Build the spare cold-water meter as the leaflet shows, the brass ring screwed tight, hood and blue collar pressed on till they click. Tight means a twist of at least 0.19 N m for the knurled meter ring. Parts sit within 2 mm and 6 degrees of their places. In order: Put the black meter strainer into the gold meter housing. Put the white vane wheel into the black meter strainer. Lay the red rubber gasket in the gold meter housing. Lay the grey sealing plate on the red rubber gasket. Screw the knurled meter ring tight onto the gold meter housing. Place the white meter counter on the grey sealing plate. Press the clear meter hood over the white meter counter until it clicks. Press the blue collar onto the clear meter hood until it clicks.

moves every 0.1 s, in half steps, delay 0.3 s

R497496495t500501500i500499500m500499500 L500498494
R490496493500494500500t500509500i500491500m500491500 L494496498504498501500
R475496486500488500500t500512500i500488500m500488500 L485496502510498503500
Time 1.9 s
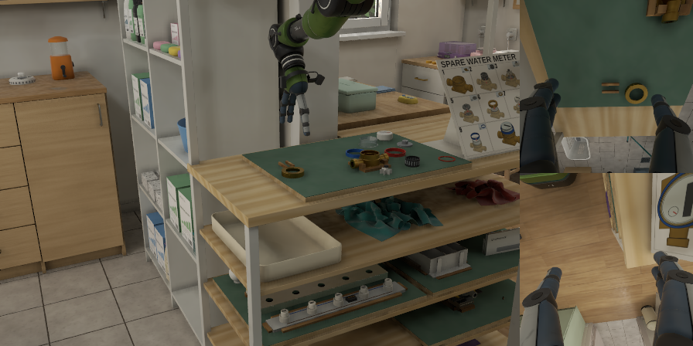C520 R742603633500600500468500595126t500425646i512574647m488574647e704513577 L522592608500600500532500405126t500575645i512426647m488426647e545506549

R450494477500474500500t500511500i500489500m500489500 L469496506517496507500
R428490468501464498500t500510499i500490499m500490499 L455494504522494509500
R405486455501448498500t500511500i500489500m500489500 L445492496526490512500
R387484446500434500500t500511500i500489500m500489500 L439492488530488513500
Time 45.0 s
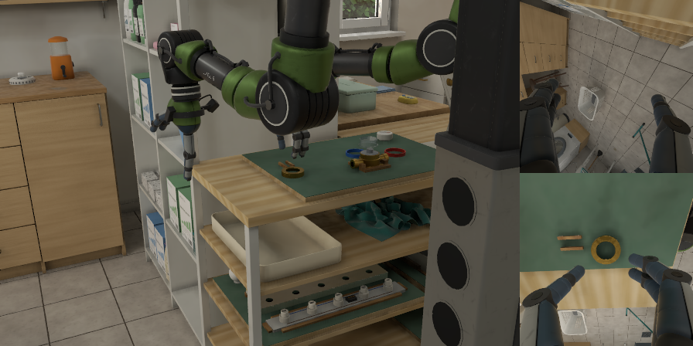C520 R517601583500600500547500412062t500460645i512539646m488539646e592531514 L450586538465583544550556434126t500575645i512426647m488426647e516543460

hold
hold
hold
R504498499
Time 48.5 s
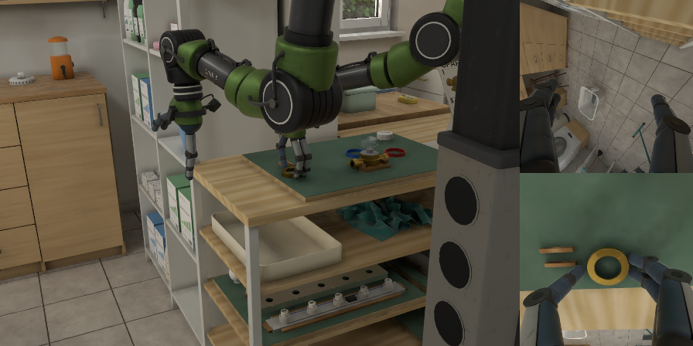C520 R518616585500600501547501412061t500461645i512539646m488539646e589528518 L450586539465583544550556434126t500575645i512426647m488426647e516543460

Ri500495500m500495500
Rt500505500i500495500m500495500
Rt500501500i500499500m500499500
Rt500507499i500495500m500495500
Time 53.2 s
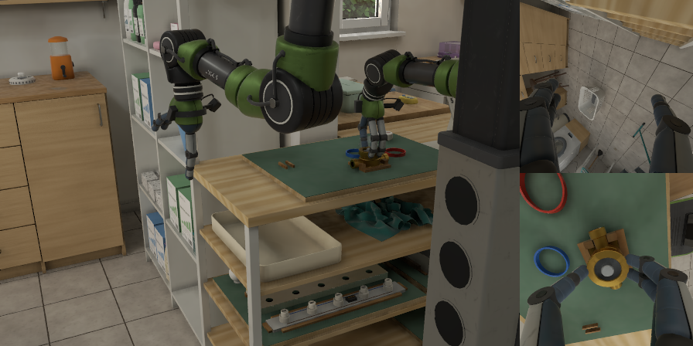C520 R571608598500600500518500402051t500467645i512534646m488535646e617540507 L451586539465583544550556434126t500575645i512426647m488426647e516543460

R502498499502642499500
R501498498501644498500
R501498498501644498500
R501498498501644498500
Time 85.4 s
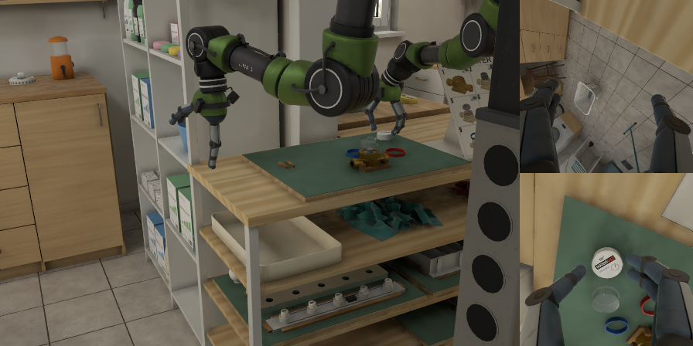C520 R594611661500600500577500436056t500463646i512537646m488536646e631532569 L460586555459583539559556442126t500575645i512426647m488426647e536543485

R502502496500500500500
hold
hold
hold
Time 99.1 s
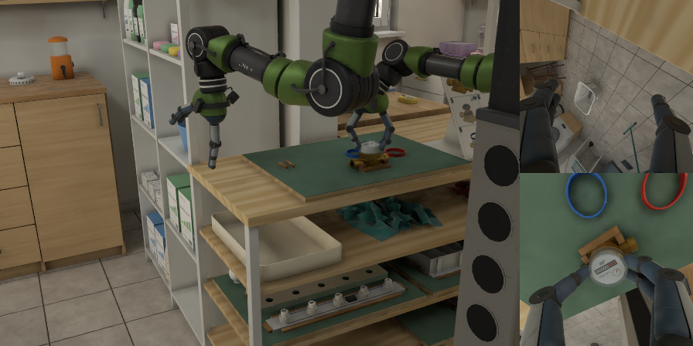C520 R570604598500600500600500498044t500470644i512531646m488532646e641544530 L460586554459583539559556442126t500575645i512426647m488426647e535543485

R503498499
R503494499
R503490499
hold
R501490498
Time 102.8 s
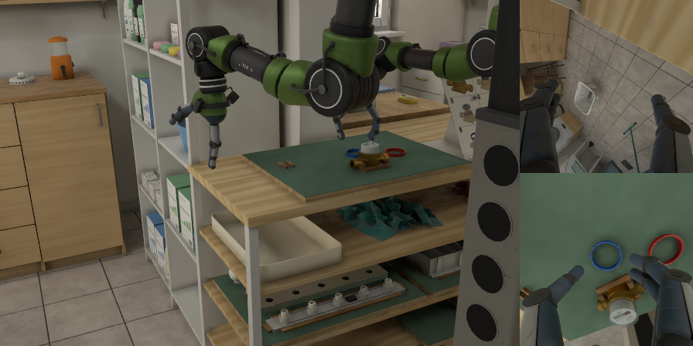C520 R566605623500600500600500498064t500459645i512540647m488540646e629539549 L460586554459583539559556442126t500575645i512426647m488426647e536543485

R498522499
R498536499
R498546499
R501546498
R501540498
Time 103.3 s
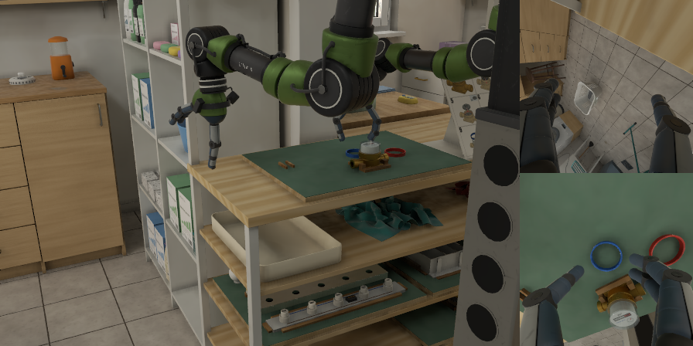C520 R566606623500600500600500498064t500459645i512540647m488540646e629539550 L460586554459583539559556442126t500575645i512426647m488426647e535543485

R501530498
R501520498
R501512498
hold
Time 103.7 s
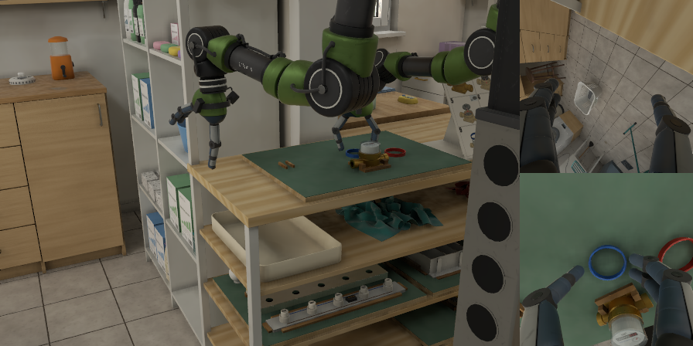C520 R565613623500600500600500498064t500459645i512540647m488540646e628539551 L460586554459583539559556442126t500575645i512426647m488426647e535543485

hold
hold
hold
Rt500505500i500495500m500495500
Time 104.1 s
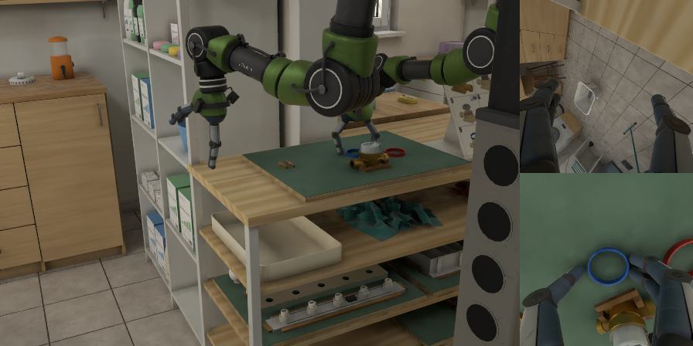C520 R565616623500600500600500497064t500459645i512541647m488540646e628539552 L460586554459583539559556442126t500575645i512426647m488426647e535543485

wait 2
Rt500505500i500495500m500495500
Rt500505500m500495500
Rt500505500i500499500
Rt500501500m500499500
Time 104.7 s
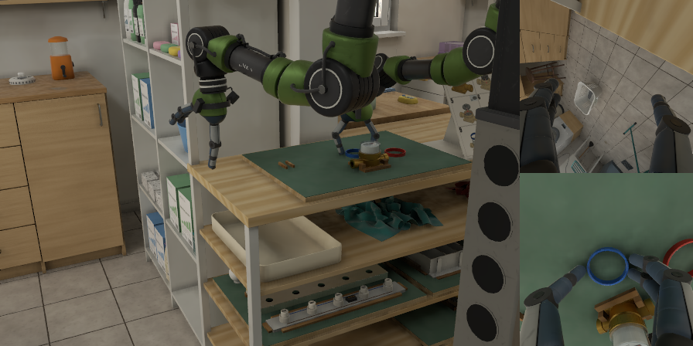C520 R565616623500600500600500497059t500462645i512540647m488537646e628539552 L460586554459583539559556442126t500575645i512426647m488426647e535543485

Rt500505499i500496500m500496500
Rt500510498i500491499m500492499
Rt500514497i500488498m500489498
Rt500512498m500488499
R503500499t500513498i500490499m500486498
R503498499
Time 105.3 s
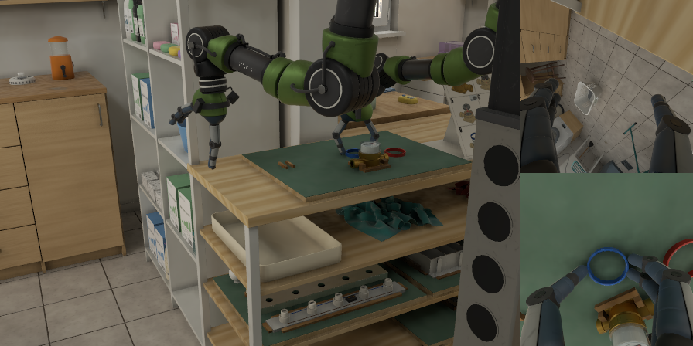C520 R565616623500600500600500497054t500465645i512538647m488536646e628539552 L460586554459583539559556442126t500575645i512426647m488426647e535543485

R503496499
R501486498
R501470498
R502448495
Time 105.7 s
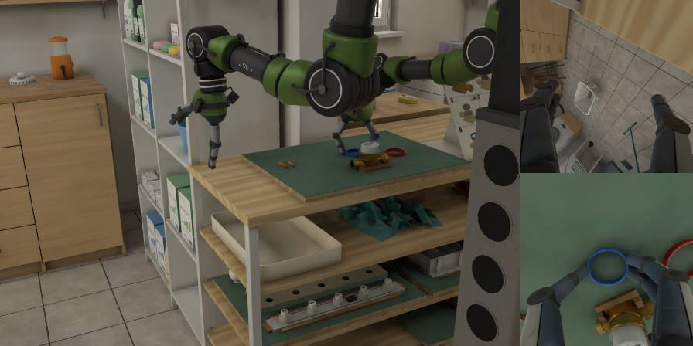C520 R565616623500600500600500498052t500466645i512536646m488536646e628539552 L460586554459583539559556442126t500575645i512426647m488426647e535543485

R503426488
R509414467
R514414436
R521432406
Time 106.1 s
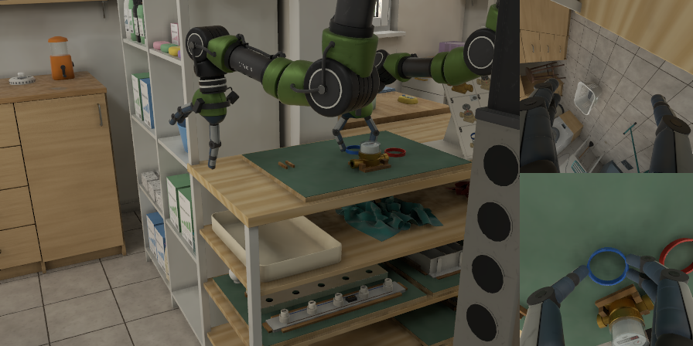C520 R565612623500600500600500498052t500466645i512535646m488535646e628539551 L460586555459583539559556442126t500575645i512426647m488426647e535543485

R524458390
R523482392
R521498406
R515504432
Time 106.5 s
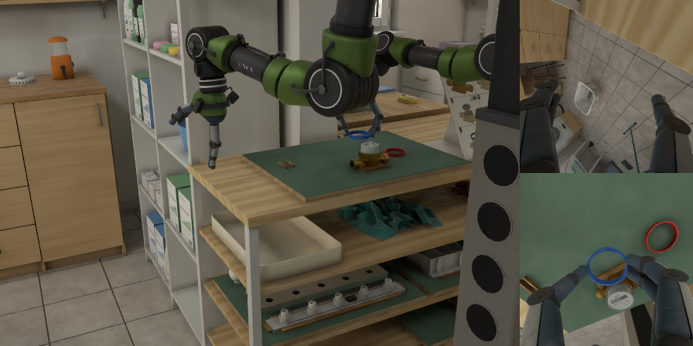C520 R567599615500600501600500498052t500466645i512535646m488535646e633542543 L460586555459583539559556442126t500575645i512426647m488426647e535543485

R508504462
hold
hold
hold
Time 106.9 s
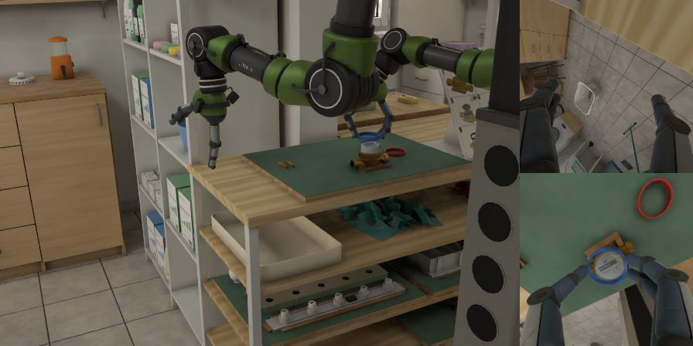C520 R570597600500600501600500498052t500466645i512535646m488535646e640544531 L460586554459583539559556442126t500575645i512426647m488426647e535543485

hold
R503502497t500515497i500490499m500486498
R503506499t500517496i500488498m500484497
R503514499
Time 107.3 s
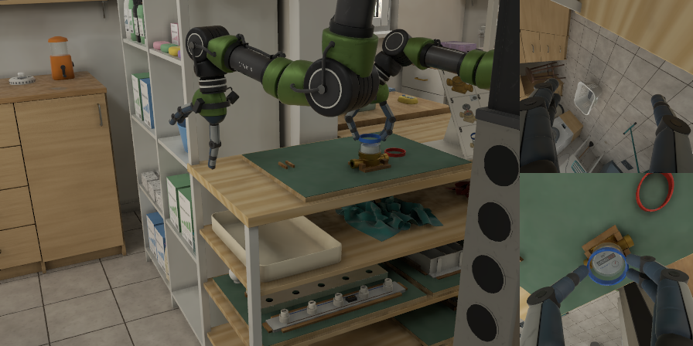C520 R570598598500600500600500498052t500466645i512535646m488535646e641544529 L460586555459583539559556442126t500575645i512426647m488426647e535543485

R503520499
R503522499t500517496
R503524499
R501524498
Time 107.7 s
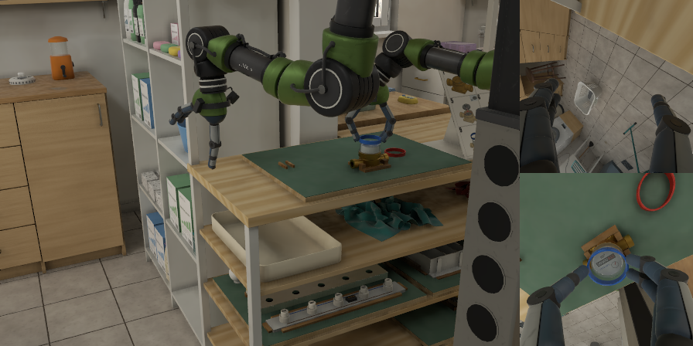C520 R570599598500600500600500498052t500466645i512535646m488535646e641544529 L460586554459583539559556442126t500575645i512426647m488426647e535543485

R501524498
R501518498
R503514499
R503510499
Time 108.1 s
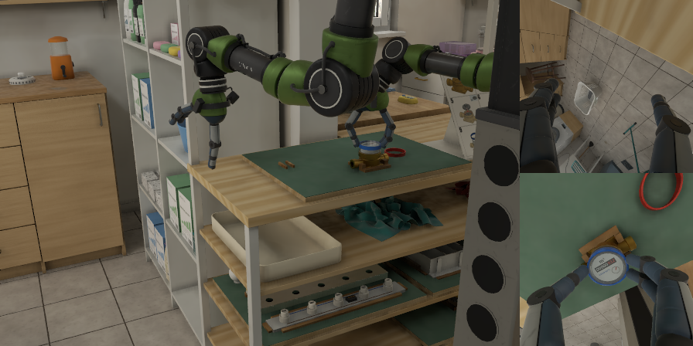C520 R570603598500600500600500498052t500466645i512535646m488535646e641544529 L460586554459583539559556442126t500575645i512426647m488426647e535543485

R503512499
hold
hold
R503504497
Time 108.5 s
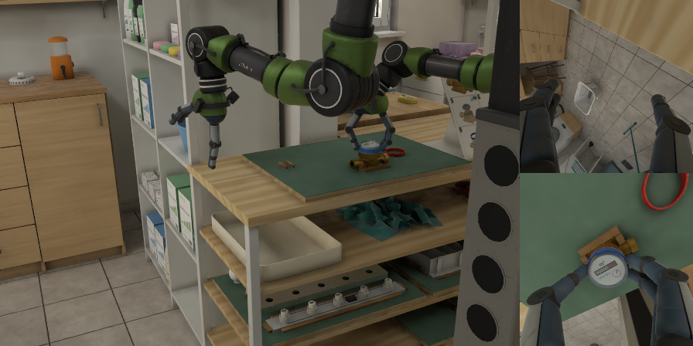C520 R570605598500600500600500498051t500466645i512535646m488535646e641544530 L460586554459583539559556442126t500575645i512426647m488426647e535543485

R503500497
R503494497
R503490497
hold
